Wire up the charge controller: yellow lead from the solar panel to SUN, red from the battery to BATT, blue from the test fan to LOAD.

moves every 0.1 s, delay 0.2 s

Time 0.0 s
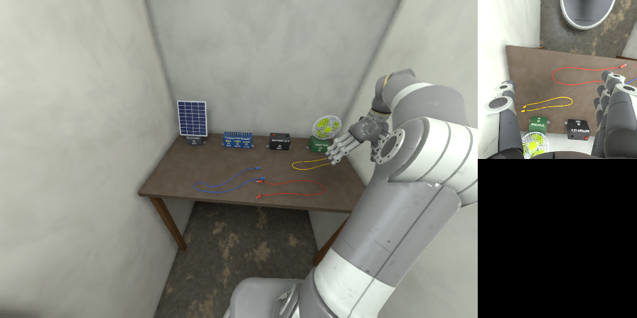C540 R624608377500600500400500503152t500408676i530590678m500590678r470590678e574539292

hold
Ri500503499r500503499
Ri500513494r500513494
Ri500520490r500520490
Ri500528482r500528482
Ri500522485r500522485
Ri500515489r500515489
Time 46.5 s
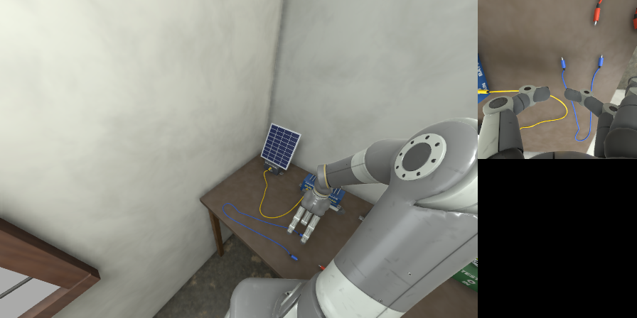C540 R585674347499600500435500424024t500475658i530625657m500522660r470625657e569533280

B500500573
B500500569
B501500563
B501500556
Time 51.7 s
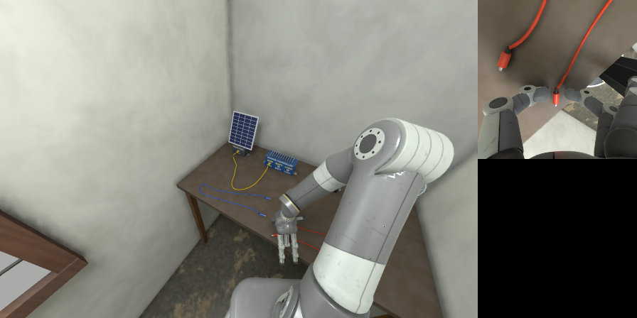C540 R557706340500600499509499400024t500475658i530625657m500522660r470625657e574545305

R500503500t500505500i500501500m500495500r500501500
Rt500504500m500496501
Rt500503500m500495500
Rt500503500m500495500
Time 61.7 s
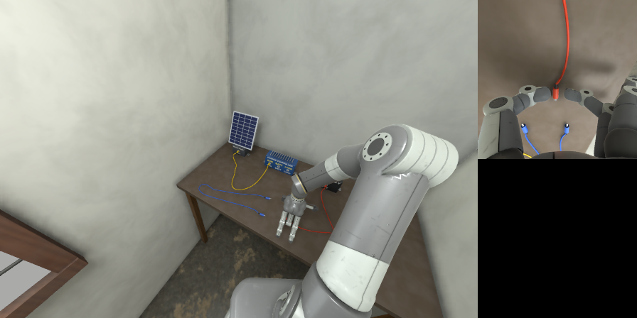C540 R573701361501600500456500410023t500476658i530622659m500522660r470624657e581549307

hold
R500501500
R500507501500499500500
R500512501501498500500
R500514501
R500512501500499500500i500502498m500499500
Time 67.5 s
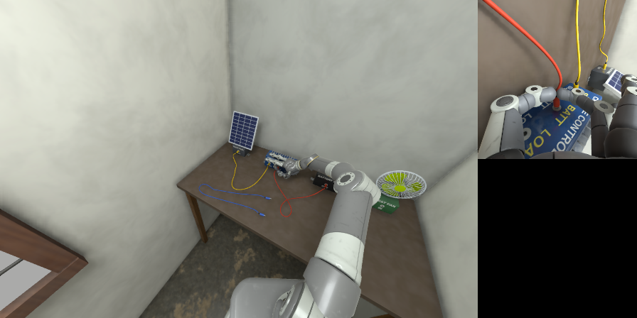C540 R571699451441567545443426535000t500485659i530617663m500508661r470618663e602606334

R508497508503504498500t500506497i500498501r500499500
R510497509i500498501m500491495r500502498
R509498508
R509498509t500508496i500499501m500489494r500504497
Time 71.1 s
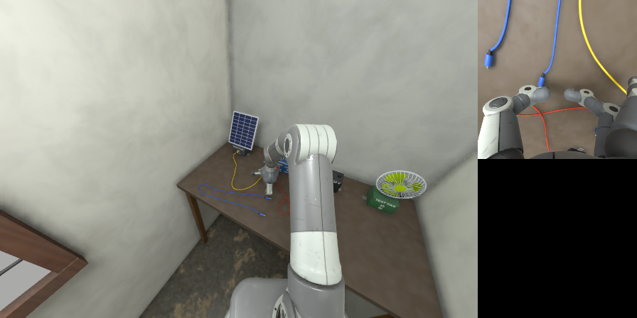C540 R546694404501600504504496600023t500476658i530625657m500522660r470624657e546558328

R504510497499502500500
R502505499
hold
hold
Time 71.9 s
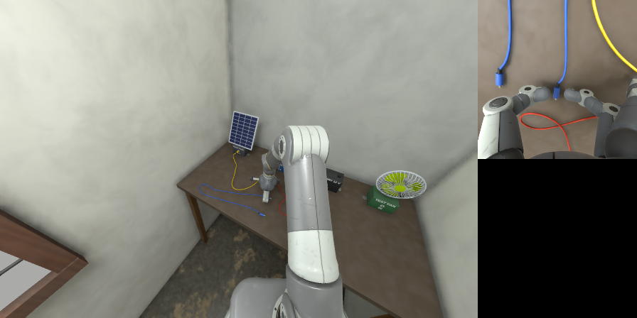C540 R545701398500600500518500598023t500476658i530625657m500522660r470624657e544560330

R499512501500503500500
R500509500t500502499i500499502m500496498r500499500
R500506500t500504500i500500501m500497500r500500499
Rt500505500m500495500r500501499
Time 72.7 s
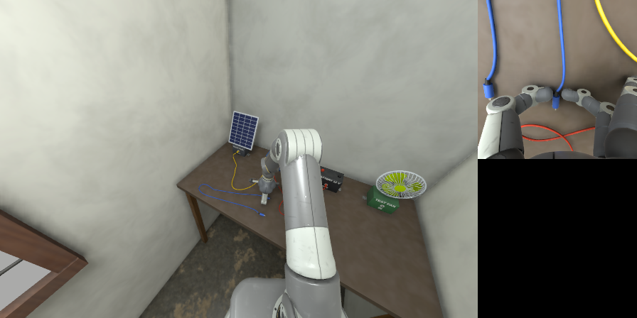C540 R545708398500600500524500597013t500480658i530623659m500517660r470625656e543565333

Rt500504500m500495500
Rt500504500m500495500
Rt500504500m500495500
Rt500499500m500495500
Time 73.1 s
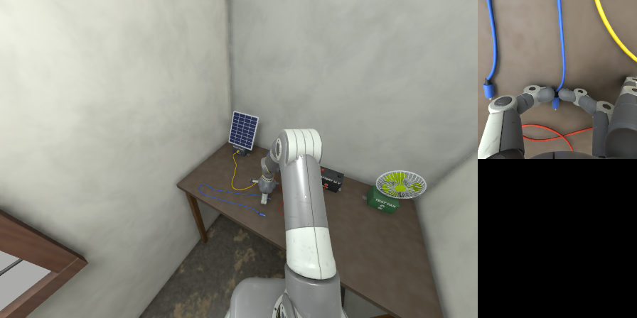C540 R545708398500600500524500597005t500483658i530622659m500512660r470625657e543564333

Rm500498500
Rt500504498i500501499m500494497r500497502
R500499500i500499500m500494496r500496504
R501490500i500499501m500493496r500494505
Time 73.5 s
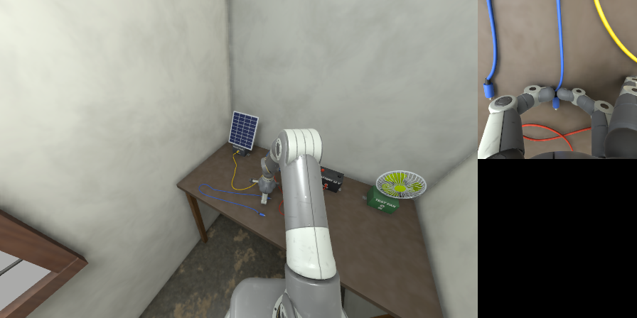C540 R545708398500600500524500597003t500483658i530622659m500509661r470625657e543564333

R504480503501497500500i500499500r500494505
R515476512503486500500m500495497r500496503
R526477520505476499500i500501499
R533482525507471500500i500499501
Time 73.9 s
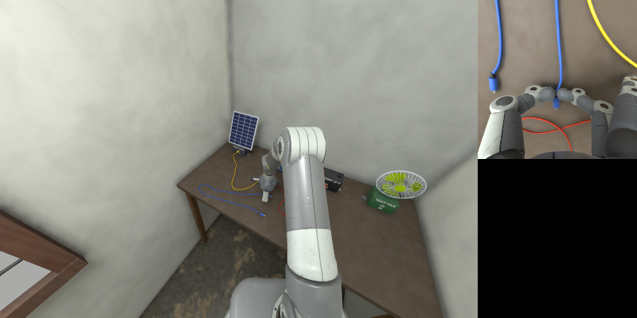C540 R546702400500600501519498598001t500485658i530619662m500509660r470618662e544562331

R534487526509470501500i500498502
R533491525512472502500
R530495523515474504500
R526498520516476506500e550506489
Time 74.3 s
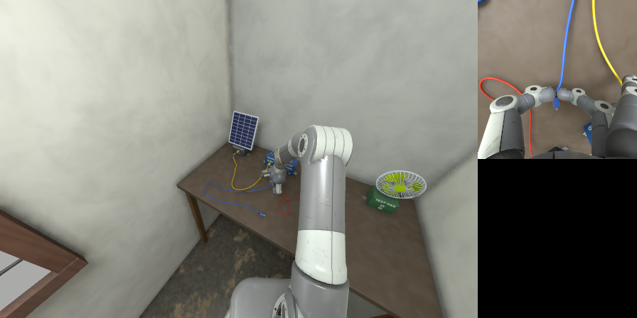C540 R560695411497599513476487596001t500485658i530618663m500509660r470617663e557560329

R524500518517479508500e552511488
R521502516517481510500e559519487
R521503515516483511500e563528485
R520504515516484513500e565539484
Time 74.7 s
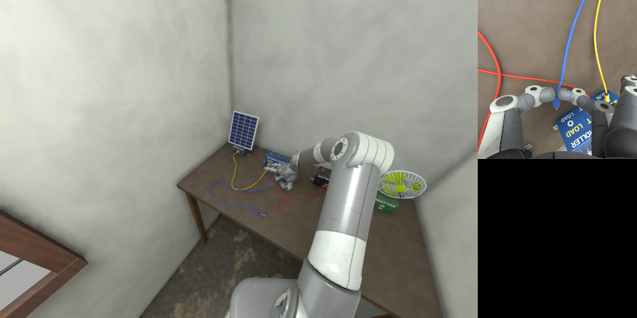C540 R571694420480593532447462576001t500485658i530617663m500509661r470617663e578563325

R519505516516484515500e562550486
R520505518515484517500e552559492
R517507521513486515500e534559501
R511510523509490512500e517554509
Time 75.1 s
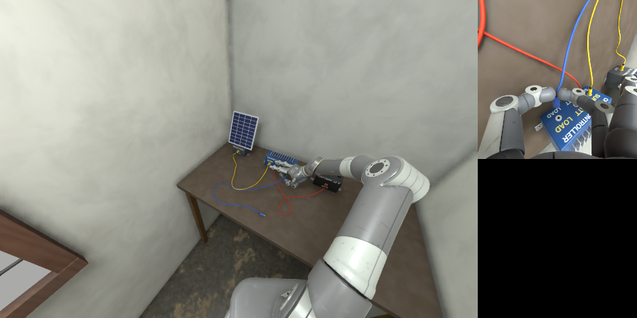C540 R579695427454577543440437549001t500485658i530617663m500509661r470617663e604579319

R503510520505494507500e505540512
R499508514502498503500e498521509
R498504507
hold
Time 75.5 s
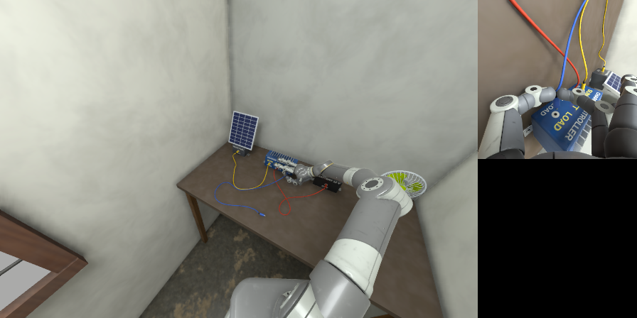C540 R583698436437564544445424533001t500485658i530617663m500509661r470617663e613601322

hold
hold
R501500501
R504500505
R507500508
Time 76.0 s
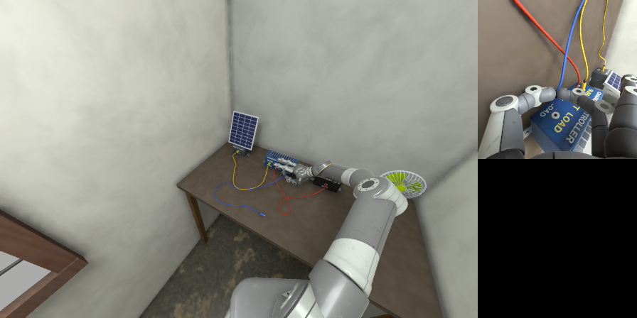C540 R582699437437564544445423534001t500485658i530617663m500509661r470617663e612603324

R506501508
R503501505
R501501503
R500501503
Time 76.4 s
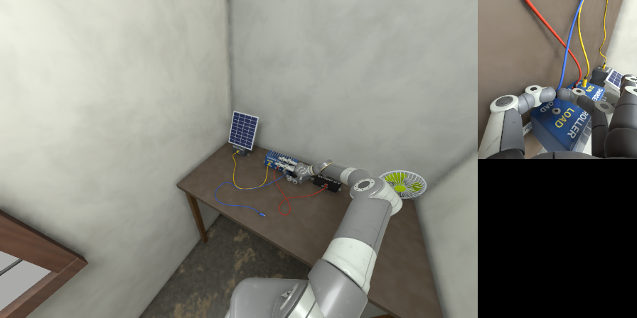C540 R585699440437564544445423534001t500485658i530617663m500509661r470617663e611606325

R500501503
R501500502
R502499502m500494497
R502499503t500504498i500499501r500499501
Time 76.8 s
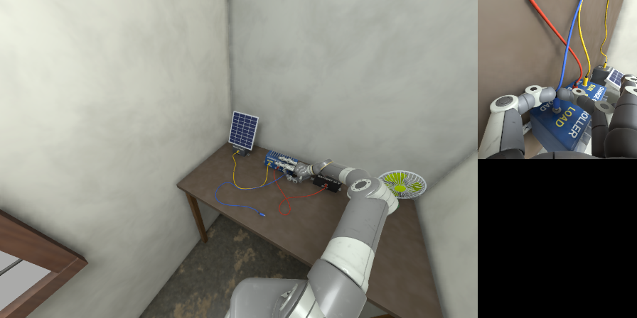C540 R585700442437564544445423534001t500485658i530617663m500509661r470617663e610607327

R502498504i500498501r500498502
R502496504i500499501
R503496505i500499500m500493496r500498501
R505497507i500499500m500494497r500500499
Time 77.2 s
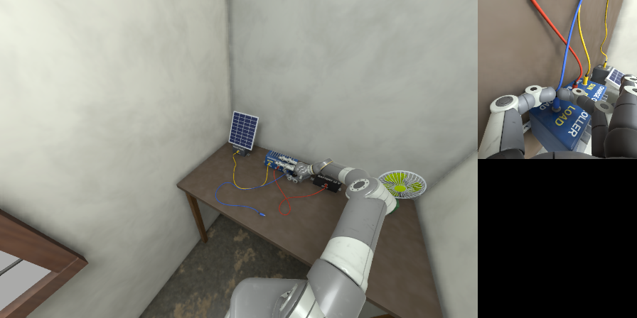C540 R585699443437564544445423534001t500485658i530617664m500509661r470617663e610608327

R507498508i500499500r500501499
R506499508i500501499
R506498508t500505498m500493496
R507498509t500505497r500499501
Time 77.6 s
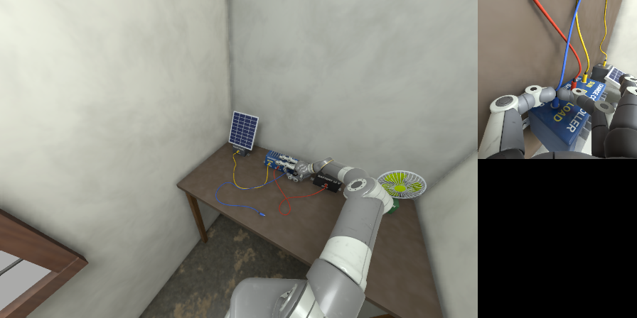C540 R586699444437564544446423534001t500485658i530615665m500509661r470616664e609609329

Rt500506497i500499501m500492495r500498501
Rm500491495r500498502
Rt500507497i500498502r500498501
Ri500498502m500490494r500498501
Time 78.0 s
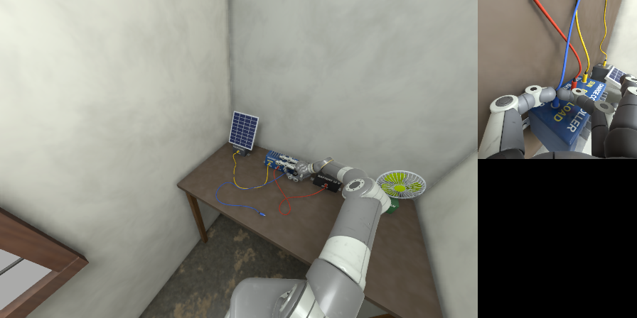C540 R587699445437564544446423534001t500485658i530616664m500509660r470616664e609610330

R506498508
R504498506t500508496i500498501m500488493r500498501
R502499503i500498501
R501499502t500505497i500502498m500493495r500502499
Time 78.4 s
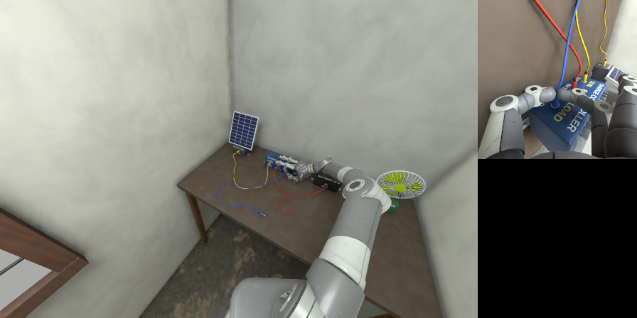C540 R587699445437564544446423534001t500485658i530614666m500509660r470613666e609610330

R501499502t500502499i500509494m500500498r500508494
Rt500494500i500512491m500510499r500511492
Rt500492501i500510492m500511500r500510492
Rt500492500m500511500
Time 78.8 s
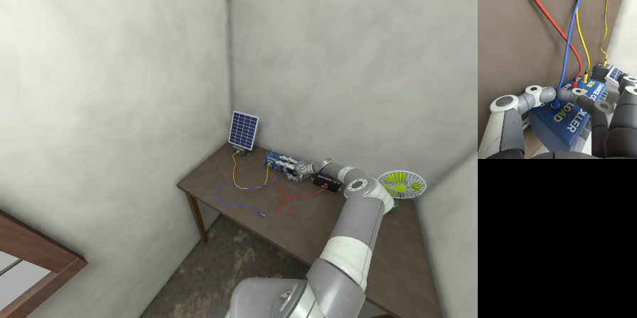C540 R586699444437564544446423534001t500485658i530615665m500509660r470615665e609609328

Rt500494500m500505501
Rt500498499m500501500
R500498497t500498500m500502500
R502491487499502498500
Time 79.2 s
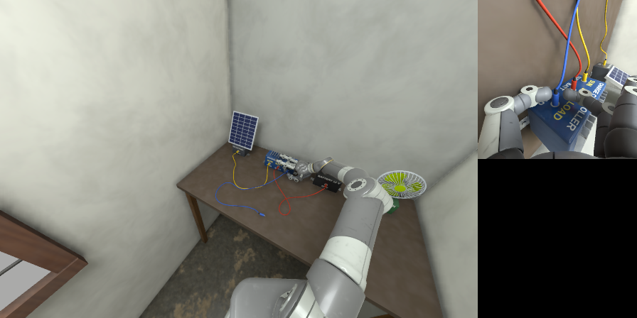C540 R586699444437564544445423534020t500478658i530623659m500520660r470624657e609609328

R503484477498504496500
R495482472495508494500
R485487473491512491500e489443483
R480490474489513489500e479443487
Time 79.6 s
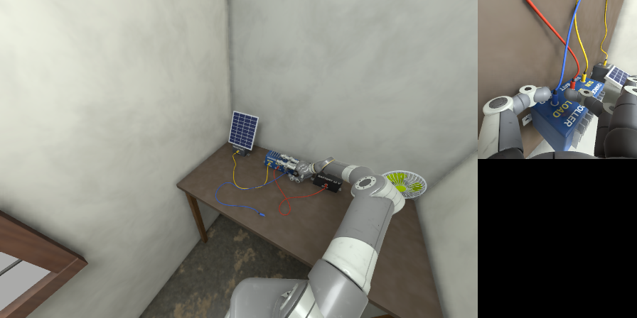C540 R587695439441566545444425536023t500476658i530623659m500522660r470625657e611600323

R478490473488515488500e466444493
R476491472486516488500e450445500
R472491472485517489500e438450505
R471492472484518490500e433457505
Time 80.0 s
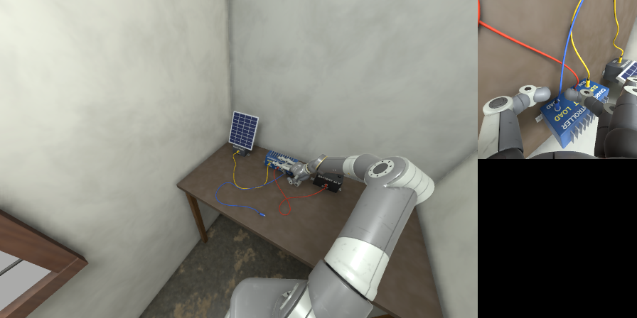C540 R580690427462581545444441558023t500476658i530623659m500522660r470625657e603575317

R471493471483519491500e435467505
R471494470484520492500e441476503
R468497468484522494500e450482500
R466499466485523496500e459488499
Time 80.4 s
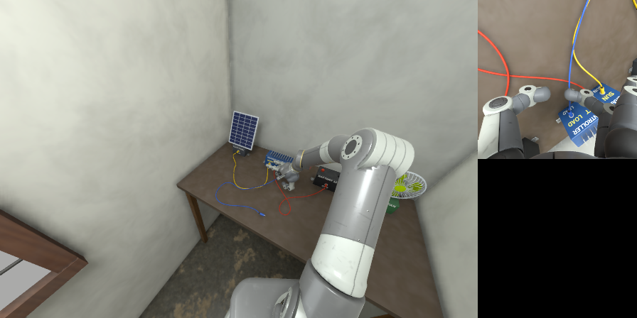C540 R568687414485594532457465583023t500476658i530623659m500522660r470625657e577556319

R465503464486524497500e462491499
R464507462488525499500
R463510462491525500500
R464512462493525500500
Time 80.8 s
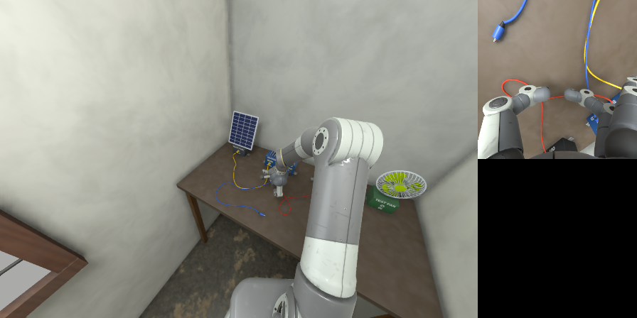C540 R554687398499599514488486598023t500476658i530623659m500522660r470625657e558550317

R465514463495525501500
R469515465496523502500
R480518471496517501500
R491518480497511501500
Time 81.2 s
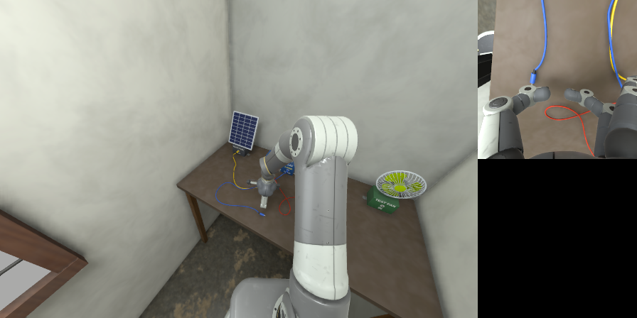C540 R539692381501600504527496596023t500476658i530623659m500522660r470625657e545547315

R499515490
R503509497
R502503499
hold
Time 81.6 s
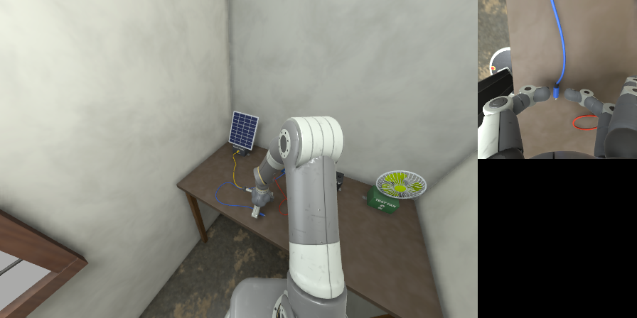C540 R533699372500600500544500590023t500476658i530623659m500522660r470625657e540548317

hold
hold
R500507500
R500514500
R500515500
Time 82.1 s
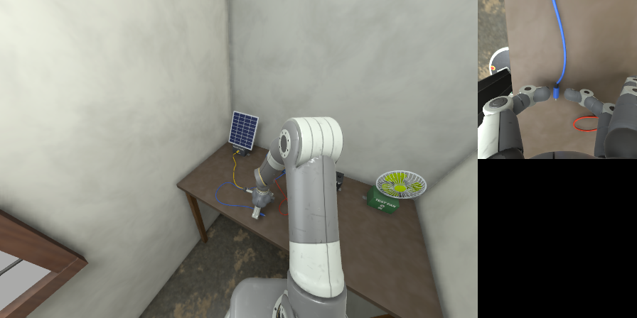C540 R534700372500600500544500590023t500476658i530623659m500522660r470625657e541549317

R500512500t500501500
R501509499t500503499i500501499m500497499r500498501
R501506500t500502500i500502498m500498500r500500501
Rt500503499i500501499m500496499r500499501
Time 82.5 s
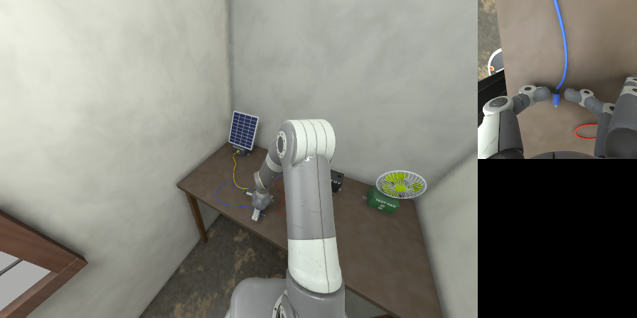C540 R533706371500600500544500590023t500476658i530623659m500522660r470625657e540552321

R500501500t500505498i500498502m500492497r500495504
Rt500510495i500495504m500485492r500493506
Rt500516492i500493505m500477486r500492506
Rt500517491i500492506m500477486r500492506
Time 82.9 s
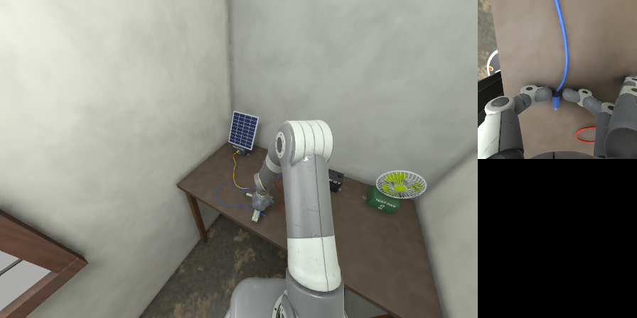C540 R534708372500600500544500590016t500479657i530621660m500518659r470623658e540553322

Rt500515493i500492506m500481490r500492506
R500500498t500515492i500493505m500479488r500492505
R503491497498499500500t500516491m500478486r500492505
R509482497498497500500t500517490i500495504m500476484r500492505
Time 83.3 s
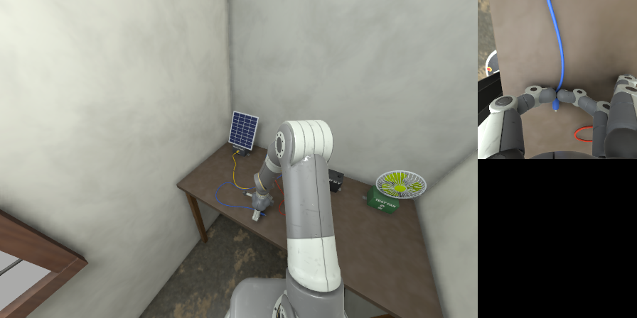C540 R534707372500600502544498590000t500486655i530615665m500510656r470615664e540553322

R526480496499493500500t500518490r500492505
R542483495499489500500t500518489m500475483r500492505
R550486494499487500500m500474482r500492504
R552487494499486500500t500518488m500473481r500492504
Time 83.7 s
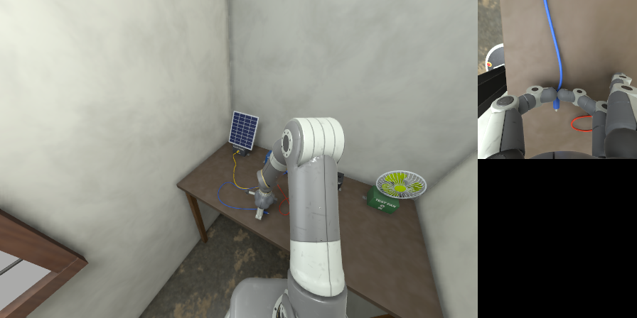C540 R540701371501600501539499592000t500487657i530607671m500510658r470606670e544549317

R552489493499486500500r500493503
R553489494500486500500t500518488m500472480
R553490493500486500500
R553491493500487499500r500499501
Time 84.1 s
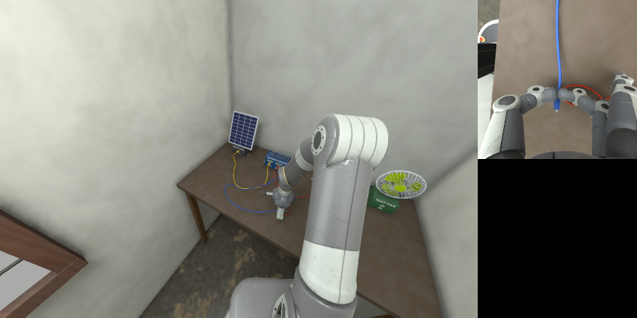C540 R562695368501600500519500598000t500489657i530608670m500510659r470597675e558545312

R552492494500487499500t500518487
R553493494499486499500m500471479
R554494493499486499500t500519487
R553496493500486499500
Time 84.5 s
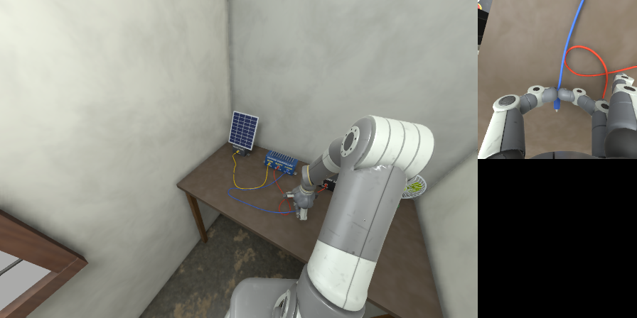C540 R585691365501600501498499600000t500489658i530608670m500510660r470595676e570544306

R552497493500486499500
R553497493500486498500
R554498494501486498500
R553500494501486499500
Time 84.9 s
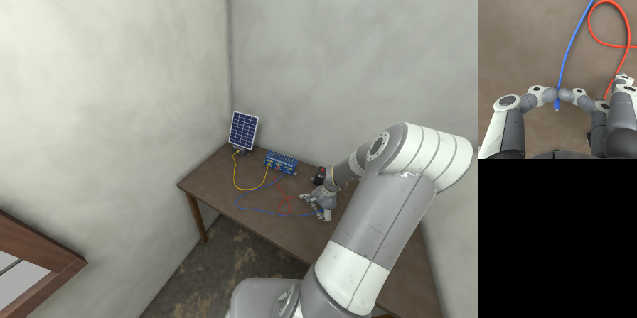C540 R609689362501600500476500597000t500489658i530608670m500510661r470595676e581546302

R553501493500486499500
R553502493500486498500
R553503493501486498500
R553504493501486498500
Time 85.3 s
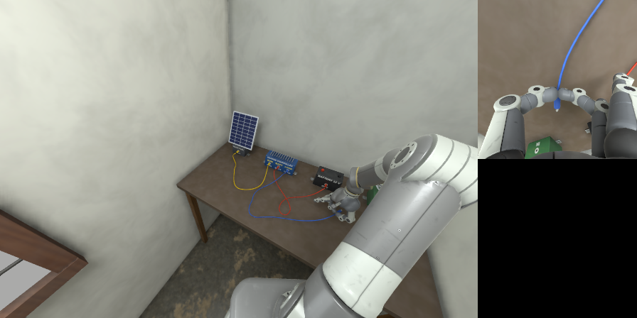C540 R633689359503600501455500589000t500489659i530608670m500510661r470595676e593551299

R553505493501486498500
R553506494501486499500
R553506494501486499500
R553506494502486498500
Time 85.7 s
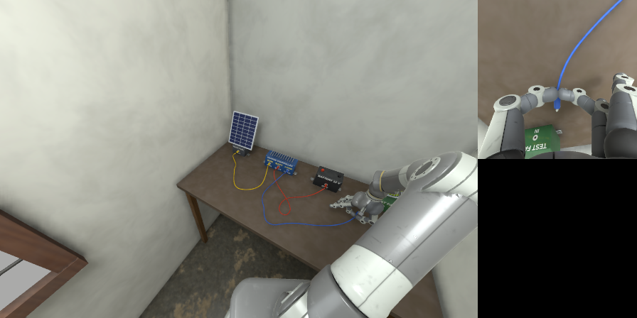C540 R657691356504600503437500577000t500489659i530608670m500510661r470595676e605559296

R552507494502486498500
R550508496501487498500
R541511502501491499500
R529513508501494499500
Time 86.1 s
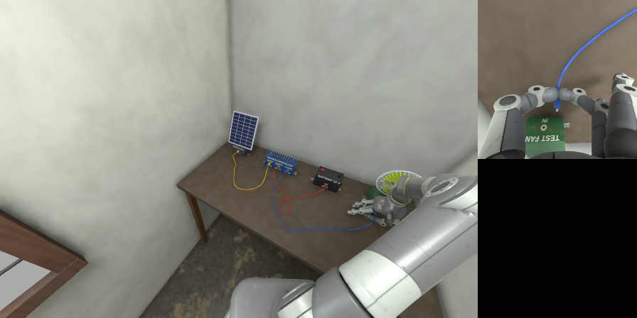C540 R681694354504600506421500561000t500489659i530608670m500510661r470595676e618571292

R516511508
R507507507
R502503504
hold
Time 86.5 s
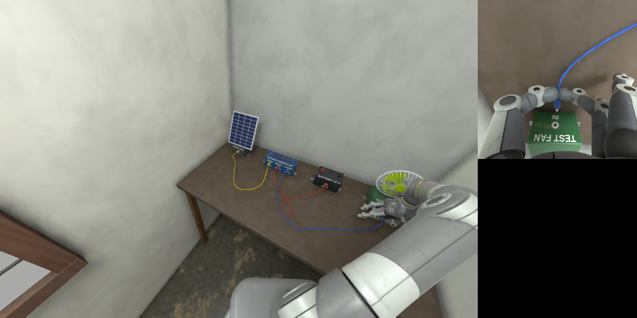C540 R694699356504600507415500553000t500489659i530608670m500510661r470595676e625584294

hold
hold
R499500500
hold
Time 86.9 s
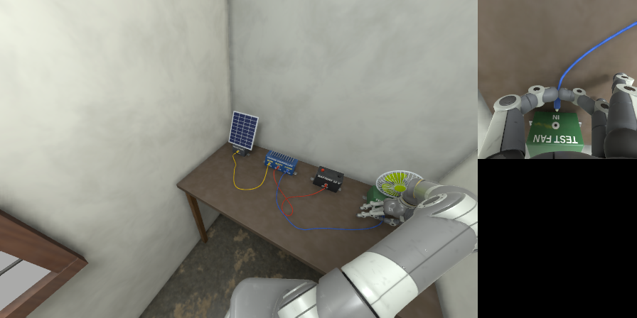C540 R695700357505600507415500553000t500489659i530608670m500510661r470595676e625585295

R499500500
hold
hold
hold
R505500508
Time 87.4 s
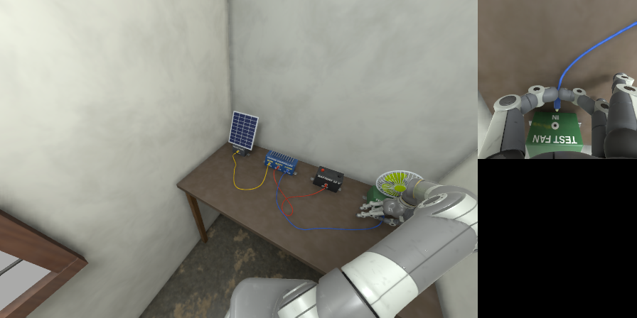C540 R695700357505600507415500553000t500489659i530608670m500510661r470595676e625585295

R510500515
R512502519
R512502519
R510500516
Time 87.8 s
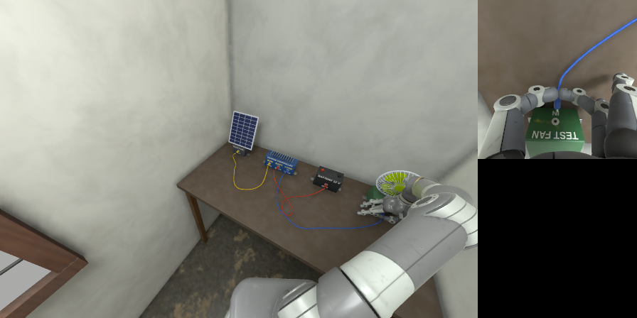C540 R698700361505600507415500553000t500490658i530608670m500510661r470595676e626588297

R508500511
R505501507
R503501504
R502502503
